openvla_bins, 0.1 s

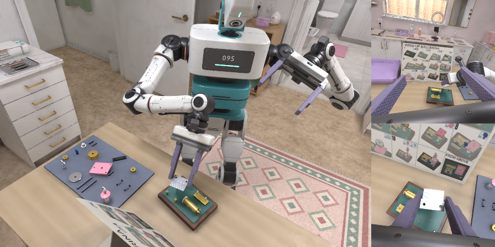R -16 182 787, -28 95 10, -91 -30 28, 55. L 286 -83 722, -69 62 -36, -72 -64 27, 128. Base. Camera 1562, 6 -78 -62

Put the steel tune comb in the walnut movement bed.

140 130 127 128 139 137 98 128 128 128 128 128 128 255 128 128 128
